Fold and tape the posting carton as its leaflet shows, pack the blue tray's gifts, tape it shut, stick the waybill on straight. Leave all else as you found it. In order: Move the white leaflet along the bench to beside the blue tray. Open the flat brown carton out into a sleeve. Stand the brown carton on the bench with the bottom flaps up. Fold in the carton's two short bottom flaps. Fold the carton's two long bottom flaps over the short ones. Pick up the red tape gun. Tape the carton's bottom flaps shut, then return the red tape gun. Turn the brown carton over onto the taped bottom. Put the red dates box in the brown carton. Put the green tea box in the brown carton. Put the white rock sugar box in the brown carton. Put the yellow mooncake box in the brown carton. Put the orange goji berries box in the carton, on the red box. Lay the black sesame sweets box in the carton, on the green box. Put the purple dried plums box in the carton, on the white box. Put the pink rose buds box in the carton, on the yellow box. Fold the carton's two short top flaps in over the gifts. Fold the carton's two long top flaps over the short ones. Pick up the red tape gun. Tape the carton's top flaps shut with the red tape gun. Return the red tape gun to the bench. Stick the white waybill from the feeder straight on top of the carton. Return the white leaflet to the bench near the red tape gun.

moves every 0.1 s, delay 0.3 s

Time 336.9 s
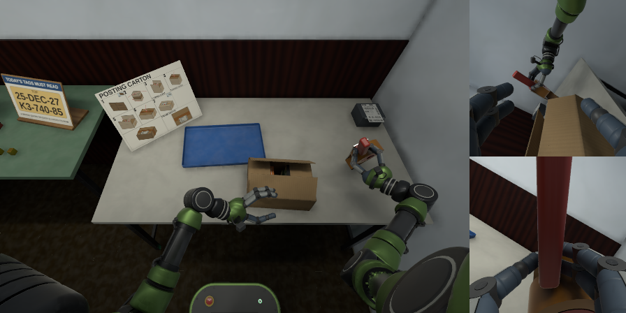C555 R618668374478490597583445513016t500483644i512518646m488515646e581651266 L530670321599499515506593464080t500549646i512452646m488453647e442658237 E500555

R501496490496503519500 L502485517533516509500
R502497490496503519500 L501488518533516509500
R502499490496503519500 L501490518533517510500
R502500490496504520500 L500493519532517512500
R503502490496504521500 L499496521532517513500
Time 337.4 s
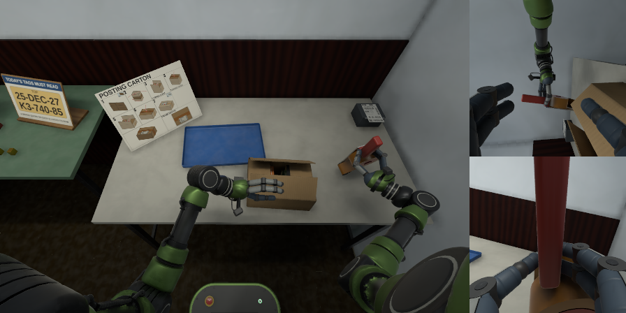C555 R619666370486492599596473511016t500484644i512518646m488516646e578653263 L532662329599510492491598516080t500549646i512452646m488453647e447658250 E500555

R504503490496504522500 L498499523531517514500
R504506489496504522500 L497502525531516515500
R504509489496504523500 L496505528530516517500
R504511489495505524500 L495509529529516519500
R505513489495505525500t500520492m500485495 L494512531528515521500
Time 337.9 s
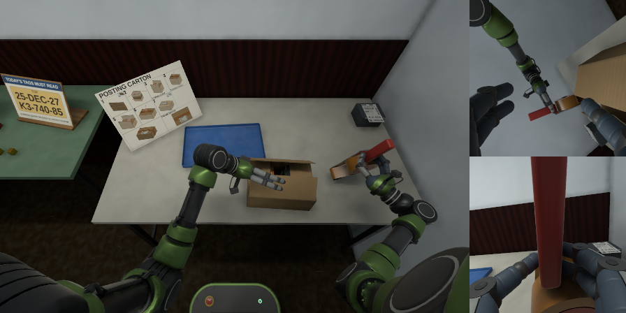C555 R622668366495496600599510506016t500484644i512518646m488516646e575654259 L531662339589540477485572568080t500549646i512452646m488453647e453655265 E500555

R505516488495504526500 L493515532528515523500
R505520487495504527500 L492517534527514524500
R504521486496504527500 L492518533525513524500
R502520487496504524500 L492517529522511522500
R501517489497503519500t500519491i500481492m500483493 L493514523518508518500
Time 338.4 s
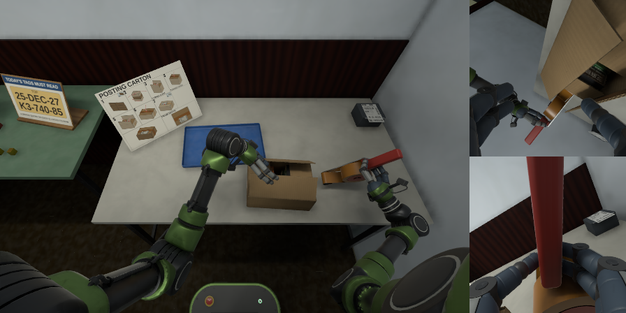C555 R624675361501504600588548497016t500484644i512518646m488517646e572655256 L528668354564575483489531594080t500549646i512452646m488452647e459652274 E500555

R500510493498502512500 L495508513511505512500
L497503505
hold
L499500499
R499498499500500501500
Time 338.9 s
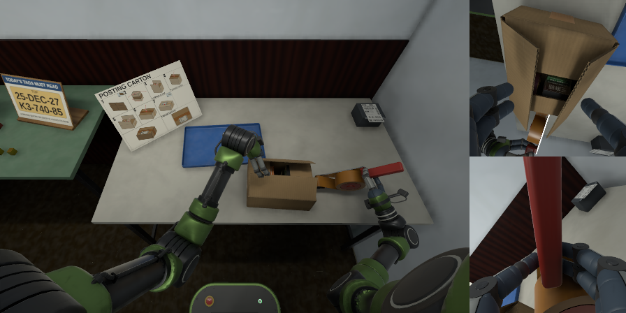C555 R625683357504509599572569491016t500484644i512518646m488518646e571656255 L526674364542591496496507600080t500549646i512452646m488452647e463650277 E500555

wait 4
L498499498
R498497498
hold
hold
L498499499
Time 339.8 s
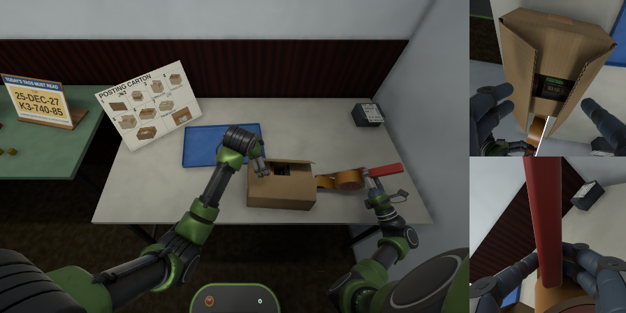C555 R625683357504510599572569491016t500484644i512518646m488518646e571656254 L525675364542591496496506600080t500549646i512452646m488452647e463650276 E500555

hold
hold
R499498499499499500500 L499510498
R500498499498497500500 L499521498
R500497499498496501500 L499530498
R500497499498496501500 L499531498
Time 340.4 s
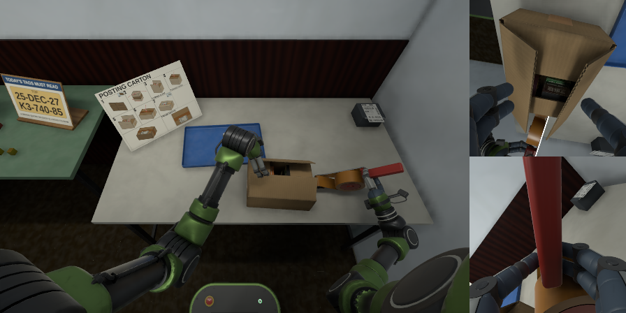C555 R625683357504510599572569491016t500484644i512518646m488518646e570656254 L525675364542591496496506600080t500549646i512452646m488452647e462650276 E500555

R499498499498496501500 L499530498
R499498499498497500500 L499529498
R499498500498498500500 L499525498
L498523498500499500500
R499498500500499501500 L498521498i500502501
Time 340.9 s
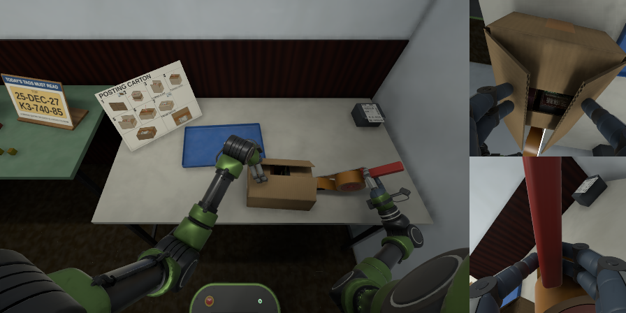C555 R625683357498513599572569492016t500484644i512518646m488518646e573655256 L525687364542591496496506600080t500549645i512451646m488452647e461651274 E500555

R498499500500499502500 L498520498t500501500i500502501
R495498500500500506500
R492498500499502510500 L498511498i500501501
R489498500499503514500t500518492m500482493
R488498500499503515500 Lt500504501
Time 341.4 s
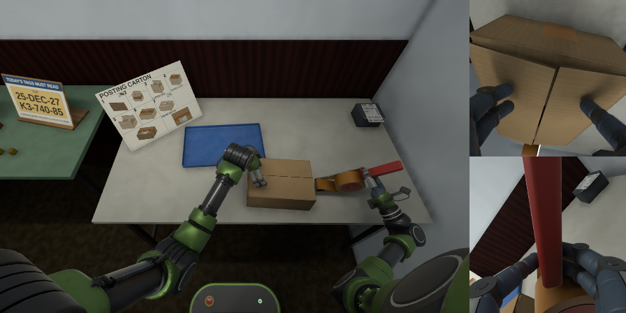C555 R625683358496514599571570493016t500484644i512518646m488518646e573655257 L526694364543590497496505600078t500547645i512452646m488452647e461652273 E500555

R489498500500502516500 Lt500505501
R489498500500502515500
R491499500500501511500i500483493m500479492 Lt500506500i500500501
R494499500500501506500
Ri500485494m500475491 Lt500507500
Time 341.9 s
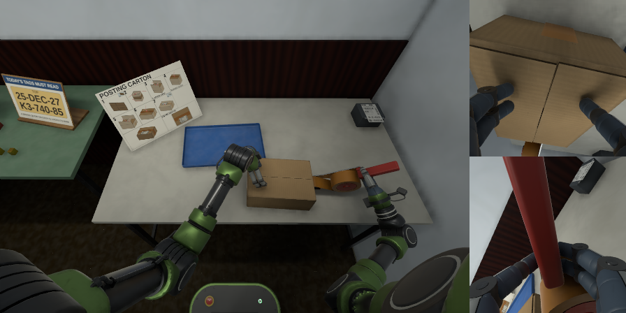C555 R622682358497515599557581489016t500485644i512516646m488520647e569656254 L525695365543590497496505600077t500547646i512452646m488452647e461652274 E500555

R497499500
Lt500507500
R497498500
R497493500 Lt500508500i500499501
R496486500500500503500
R496481500500500504500 Lt500509500
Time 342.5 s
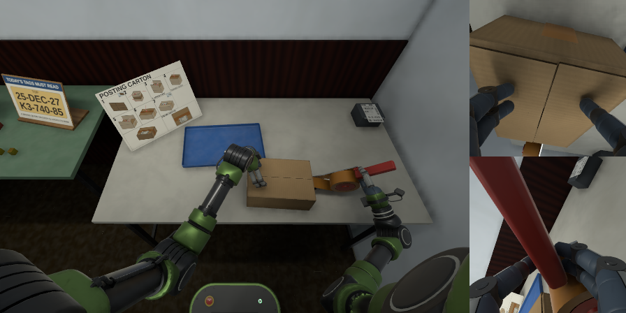C555 R620682359497515599550586488017t500484644i512516646m488522647e566657253 L525695364542590497496505600077t500547646i512453647m488452647e460652274 E500555

R496480500
R495480500500501503500t500517493m500476491 Li500498501
R493481500500501502500 Lt500509499
R490481501500501499500
R488481501500500497500
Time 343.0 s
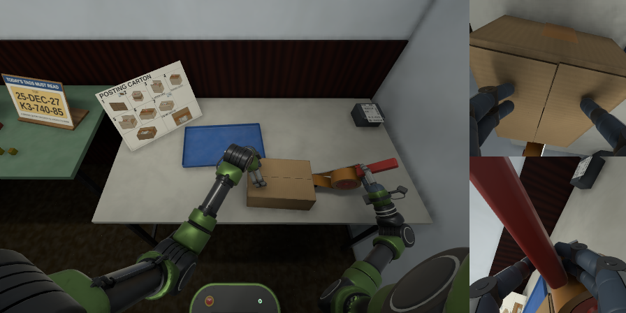C555 R620676359497515599549586488018t500484644i512515646m488523648e564657251 L525695364542590497496505600078t500548646i512453647m488452647e460652274 E500555

R484482501500500494500
R482482500500500492500 Lt500505500
R480482500499500490500 Lt500504500i500498500
R479482501499499490500
R478483501500499489500 Lt500503500
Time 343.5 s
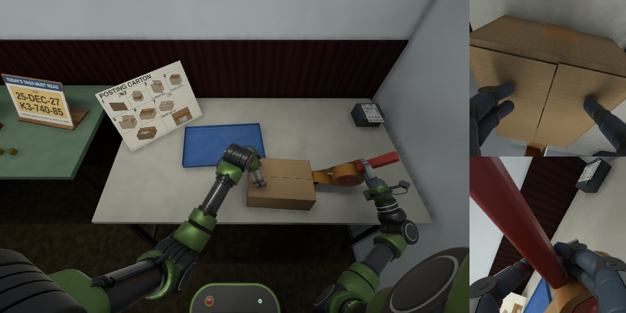C555 R616668359499516599555582487018t500484645i512515646m488524648e559658248 L525695364542590497496506600082t500552645i512453647m488452647e460652274 E500555

R478484501500500489500i500487495
R478484501500500488500 Lt500502500i500498501
R478483501499500488500 Li500498501
R478484501499500488500
R477485501499500489500m500473489 Lt500501501
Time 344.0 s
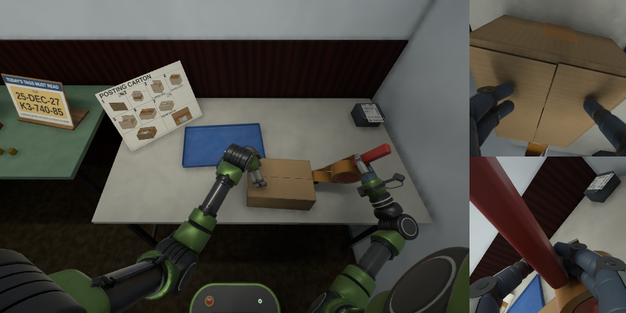C555 R607661359503517598570569486019t500484645i512515646m488524648e554658244 L525695365542590497496505600082t500551645i512452646m488452647e460652274 E500555

R476488501500499488500m500472488
R476489501500499488500
R475491501500499488500m500475490
R474492501499500488500 Lt500501500i500500501
R473492501499500488500t500518492m500473489 Lt500496500i500503500m500503500
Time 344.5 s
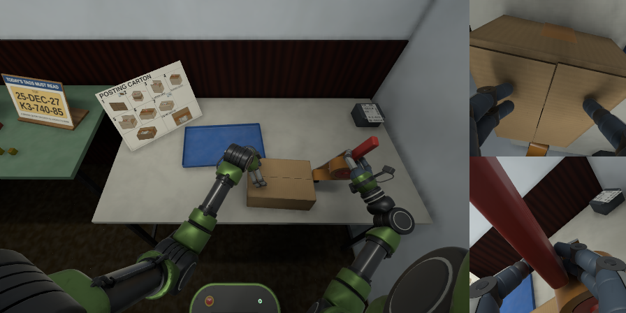C555 R598655360507518598584552484018t500484645i512515646m488523647e550658239 L525695365542590497495505600082t500551646i512451647m488452647e461652274 E500555

R473493501499500487500 Lt500492500i500506500m500506500
R473494501500499487500 Lm500505500
R473495501499499487500 Lt500493500i500506500m500502500
R473496501499499488500 Lt500495501i500505501m500499500
R473497500499499488500 Li500504501m500498500
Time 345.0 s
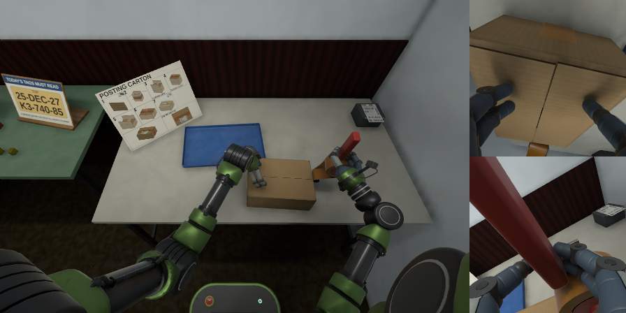C555 R588652361511518598593532483018t500484645i512515646m488523647e547657233 L526695365543590498495505600079t500550645i512451646m488456647e461652274 E500555

R473499500499500488500 Lt500497501m500497500
R474500501499500487500 Lt500497500i500503501
R473502501499499487500i500488495m500471488 Lt500498500m500498500
R473503501499499487500 Lm500498500
R473504501499499487500 Li500502500
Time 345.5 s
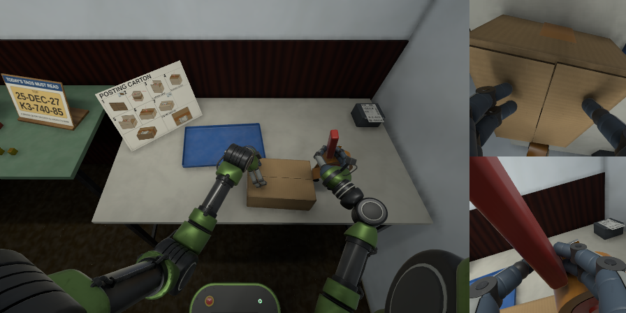C555 R577651361515516598598511483018t500484645i512515645m488523647e547656228 L526695365543590498495505600080t500550646i512451646m488455647e461652274 E500555

R474504501499500487500
R474504501499500488500
R474504501499499489500
R474503501499499490500t500519492i500489497
R474503501500499492500 Li500501501
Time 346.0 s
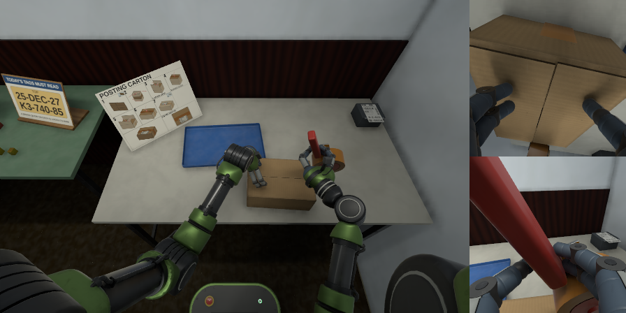C555 R567652362518514597598491484018t500483645i512514645m488522647e548655224 L526695365543590498495505600081t500550645i512451646m488453647e461652274 E500555

R474503501500500494500
R474503501499500496500
R474504501499500497500 Lt500498501
R475504501499499498500
R475504501500499498500
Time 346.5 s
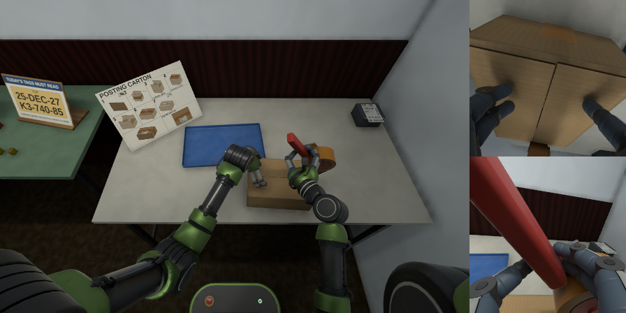C555 R555654363520512597595473484018t500483645i512514646m488522647e553655221 L526695365543590498495505600081t500550645i512451646m488453647e461652274 E500555

R476503501500500499500 L499507497
R483502501500500500500 L499500497t500497500i500502501
L498491497t500496500m500501500
L499483498t500495500i500502500
L500477499t500501500i500499500m500499500
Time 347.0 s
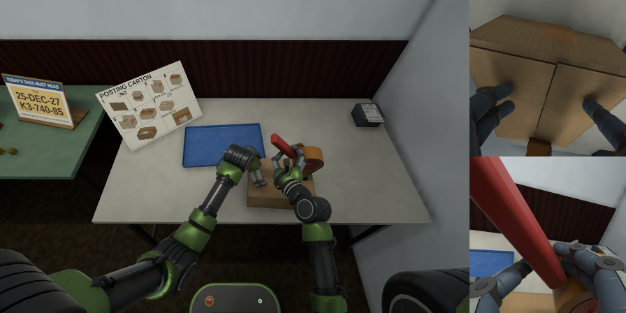C555 R545655363520511597593467484018t500483645i512514646m488522647e557655222 L526695365543590498495505600081t500551645i512452646m488453647e461652274 E500555

L500482499t500502500
R500500498
hold
hold
hold
